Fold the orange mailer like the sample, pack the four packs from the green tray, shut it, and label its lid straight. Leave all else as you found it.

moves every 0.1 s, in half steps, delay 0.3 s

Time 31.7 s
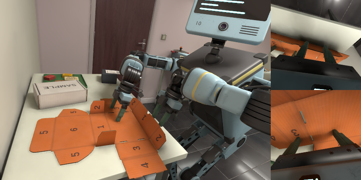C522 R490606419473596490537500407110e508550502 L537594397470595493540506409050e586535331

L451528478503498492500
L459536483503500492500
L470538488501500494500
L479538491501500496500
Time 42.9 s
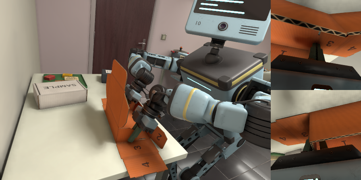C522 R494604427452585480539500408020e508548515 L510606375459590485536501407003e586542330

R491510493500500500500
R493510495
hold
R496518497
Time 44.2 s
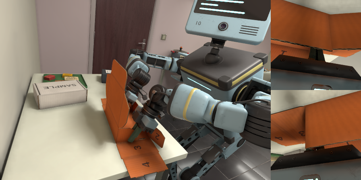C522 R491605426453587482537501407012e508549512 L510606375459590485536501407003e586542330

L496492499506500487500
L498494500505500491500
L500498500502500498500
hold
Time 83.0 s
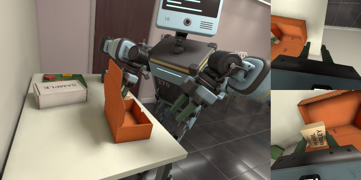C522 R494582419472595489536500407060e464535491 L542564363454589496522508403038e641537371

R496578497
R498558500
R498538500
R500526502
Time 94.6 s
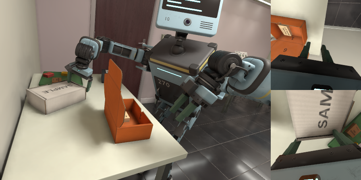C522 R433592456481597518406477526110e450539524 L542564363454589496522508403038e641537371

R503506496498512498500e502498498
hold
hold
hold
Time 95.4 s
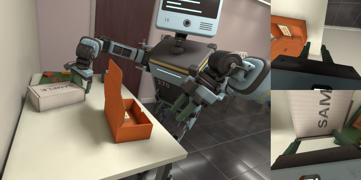C522 R435592454483597517415477547110e450538522 L542564363454589496522508403038e641538370

R510496499500512498500
R506482499
R504452501
R503432504500498498460
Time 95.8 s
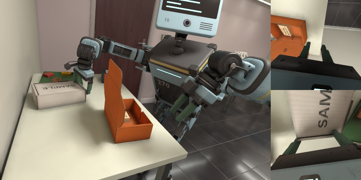C522 R438592454486597520423477560110e451538520 L542564363454589496522508403038e641538370

R490450515502492498460
R475478527503484496460
R461492539505474493473
R454492548505468491500
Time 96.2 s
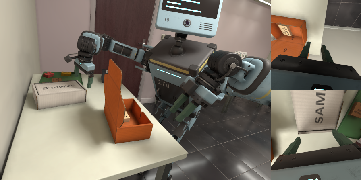C522 R439581455487597520422478559102e451535521 L542564363454589496522508403038e641538370

R448492553507466491500
R446494551507466491500
R443500546507466491500e497500527
R443506542507466493500e499500522
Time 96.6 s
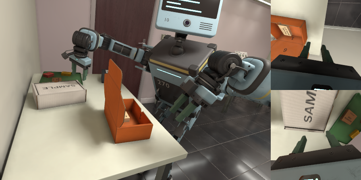C522 R430579464488597521411480541068e450534527 L542564363454589497522508403038e641538370

R444514538507466493500e498506514
R446520531507466491500e497512504
R443524528507466491500e498512500
R441528528507466493500e498514498
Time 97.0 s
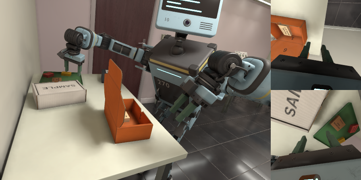C522 R418579474489597523402485516068e450535533 L542564363454589497522508403038e641538370

R441530528507466493500e497516494
R439530526505466491500e499512490
R439530528507466491500
R441528526507466493500
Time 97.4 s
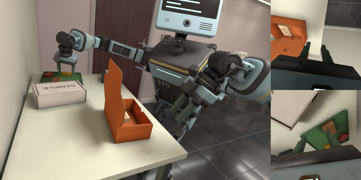C522 R407584480489596526401490493068e449538534 L542564363454589497522508403038e641538370

R452524520505472495500
R468516516503482496500
R483506508502490498500
hold
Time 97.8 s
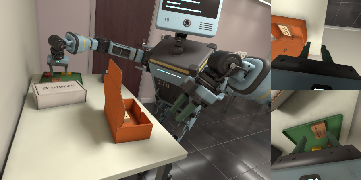C522 R392591486488595528406499465068e449541530 L542564363454589496522508403038e641538370

hold
hold
hold
R506530485500500502500
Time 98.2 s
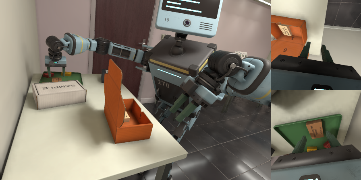C522 R389593488488595528409501459068e449542528 L542564363454589496522508403038e641538370

R511556472
R508556481
R501538496
R503520494
R510506483
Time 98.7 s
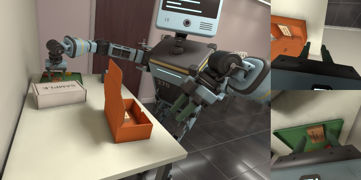C522 R390599485487595528409500459068e449545527 L542564363454589496522508403038e641538370

R520500469
R527498462
R529498460500496500500
R528500464500492500500
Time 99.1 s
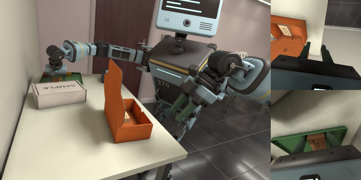C522 R391604483487595528409500459067e449547525 L542564363454589496522508403038e641538370

R517500478
R503500496
R490498519
R483496537
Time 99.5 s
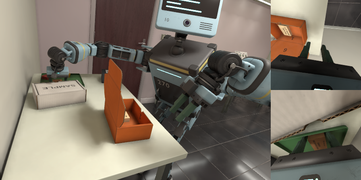C522 R396604476486595528410500457067e449547522 L542564363454589496522508403038e641538370

R483496537
R488498528
hold
R499500504
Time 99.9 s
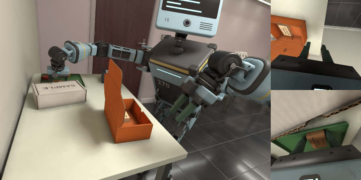C522 R396604478486595528410500456068e449547525 L542564363454589497522508403038e641538370

hold
hold
R494500503500494500497
R493500505500490500500
R494500503500492500497
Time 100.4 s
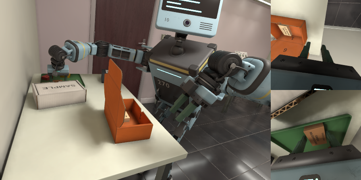C522 R394603481486595528410500456068e448547528 L542564363454589496522508403038e641538370

R498500500
R500500500500500500497
R500500500
R500500500498500500497
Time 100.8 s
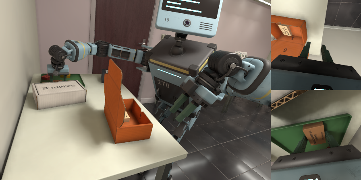C522 R393603482485595527413500451062e448547528 L542564363454589496522508403038e641538370

hold
R500500500500500500497
hold
R500496500500500500497
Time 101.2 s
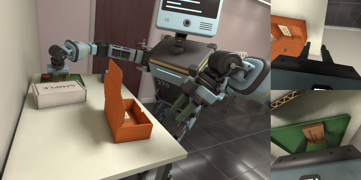C522 R393603482485595527413500451056e448547529 L542564363454589496522508403038e641538370

R504474501
R508448503500500500497
R514424502
R523412503500498500497e504458514
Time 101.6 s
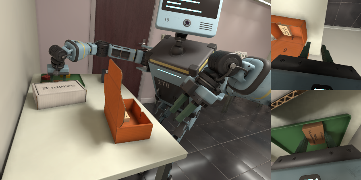C522 R393603482485595527413500451053e448546529 L542564363454589496522508403038e641538370

R542424497500492500500e505460526
R565448489500484500500e502472530
R583472483502478500500e502484532
R594492480502476500497e502492530
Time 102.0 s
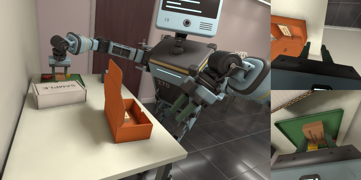C522 R396588482484595526413499451053e449540532 L542564363454589497522508403038e641538370

R598500477500476498500
R598500477500476498500
R598500477500476498500
R598500477500474498500
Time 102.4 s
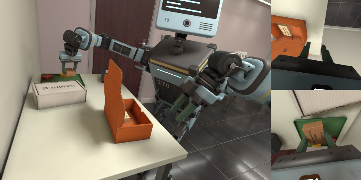C522 R413581479480595524422499438053e450535539 L542564363454589497522508403038e641538370

R600500477500474500500
R600500475500476500500e504484481
R598500475500476498500
R598500477502474498500
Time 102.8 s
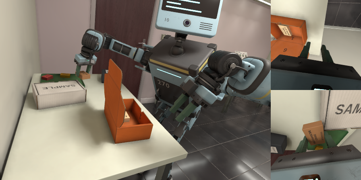C522 R432580475476595520433499426053e450535541 L542564363454589497522508403038e641538370

R598502477502474498500
R598502475500476498500
R594500465500474498500
R585498453500472500500e517480429
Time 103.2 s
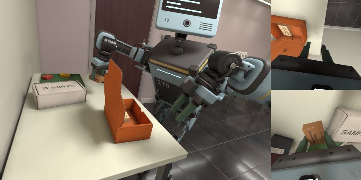C522 R457580469472595515451499413053e451532535 L542564363454589497522508403038e641538370

R566498435500474500500e522480422
R550500417500474498500e525492416
R538500406500474498500e529498415
R532500405500476500500e532500421
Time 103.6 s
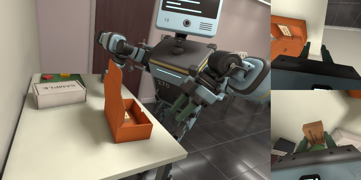C522 R475580463470595510467500406053e453528522 L542564363454589496522508403038e641538370

R530500405500476500500e537500425
R530500405498474500500
R530498405498474500500
R530498403498474500500
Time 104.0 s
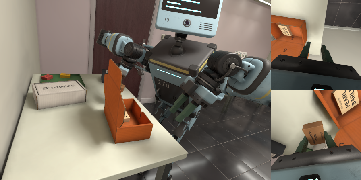C522 R486580442469595504488500401053e459527503 L542564363454589496522508403038e641538370

R530500403500474500500
R530500405500474500500
R530500405498474500500
R528504406498476500500
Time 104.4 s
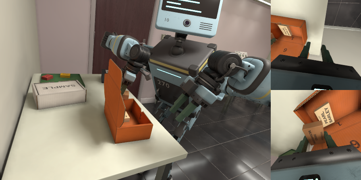C522 R493580421469595498508500400053e469528488 L542564363454589496522508403038e641538370

R523520416498478500500
R517542431498480500500
R506570457
R497588480
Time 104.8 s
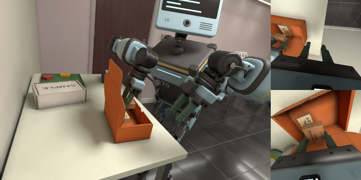C522 R500580400470595492527501404053e482531473 L542564363454589496522508403038e641538370

R495578495
R496558499
R498540500
R498526502
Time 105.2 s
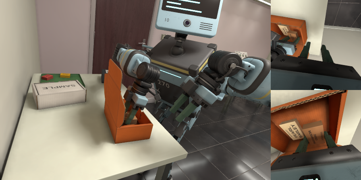C522 R502594389471595489535500406053e489540467 L542564363454589496522508403038e641538370

R500512500
hold
hold
R498504500500500500509
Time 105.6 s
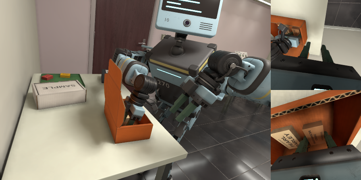C522 R502603389470595489535500406053e488545466 L542564363454589496522508403038e641538370

hold
hold
R500500500
R502494500
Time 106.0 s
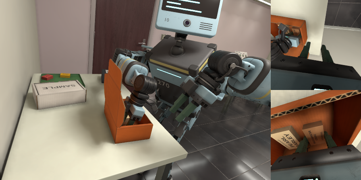C522 R502604389470595489535500406053e488545466 L542564363454589496522508403038e641538370

R502472502
R504446501
R505422505
R504410514500500500515
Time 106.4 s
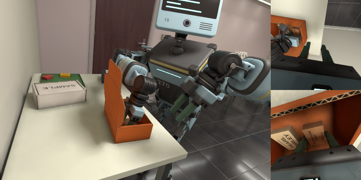C522 R502604389470595489535500406062e488545466 L542564363454589496522508403038e641538370

R495424539500508500500
R485450567500518500500e459456540
R475476584502524500500
R470492595502528500500
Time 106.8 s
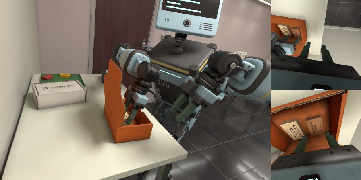C522 R503588391470595489535500406068e488537468 L542564363454589497522508403038e641538370

R469502599500528500500
R469504599500528500500
R469504601502528498500
R469504601502528498500
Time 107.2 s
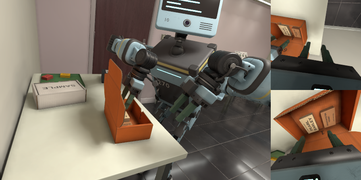C522 R498581408469595494519500402077e477529479 L542564363454589497522508403038e641538370

R467504599502530500500
R466504597502530500500
R464506597502528500500e462500578
R460508596502526500500e465502583
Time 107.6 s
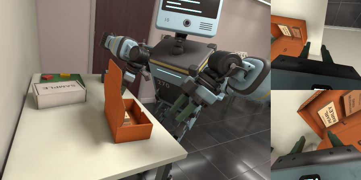C522 R491582430469595500499499400077e464529494 L542564363454589497522508403038e641538370

R456510595500526500500e469506587
R451510591500526500500e472510592
R442508580502526500500e477516588
R432508569502528500500e483518585
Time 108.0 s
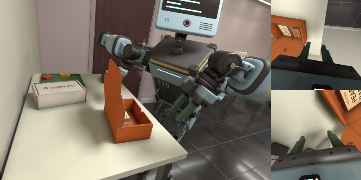C522 R483583451470595506478500403077e456529511 L542564363454589497522508403038e641538370

R423510560502528500500e489516582
R416510555500528500500
R414510554500528500500
R414510554500528502500
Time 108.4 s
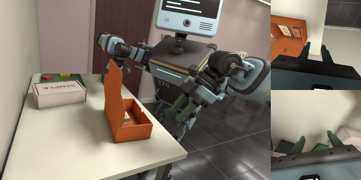C522 R471585469472595512458499409077e451532531 L542564363454589497522508403038e641538370

R414510554502526502500
R414510554500526500500
R412510554500526500500e507514552
R414508556500526500500e507510537
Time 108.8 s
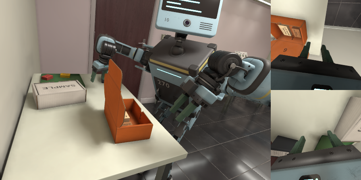C522 R452587481475595518440499420077e450537547 L542564363454589497522508403038e641538370

R414508554500528502500e506512529
R414510554500528502500e505512524
R414510554500526500500e505510520
R414508554500526500500e501506508
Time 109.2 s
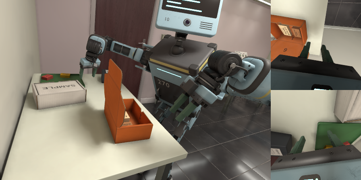C522 R433589494480595523425500434077e451541558 L542564363454589496522508403038e641537371

R412508554500526502500e500502502
R414510552500526502500
R414510552500526502500
R416510551500526502500
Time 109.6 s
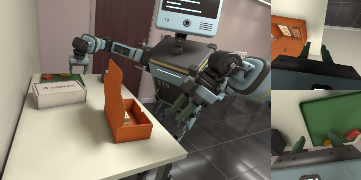C522 R414591506485595527413500451077e452543562 L542564363454589496522508403038e641538370

R431508541500522500500
R451504527500514500500
R475500511500506502500
R494500503
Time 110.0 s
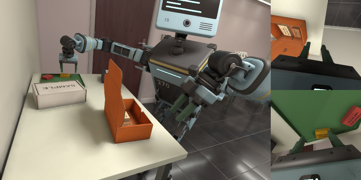C522 R395593518491595529405500470077e451544560 L542564363454589496522508403038e641538370

R500500500
hold
hold
hold
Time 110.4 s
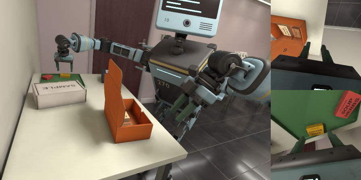C522 R388594522493595530403500477077e450544556 L542564363454589496522508403038e641538370

R501524504500500500497
R499546510
R498550512500500500497
R497538510
R499520506500500500497
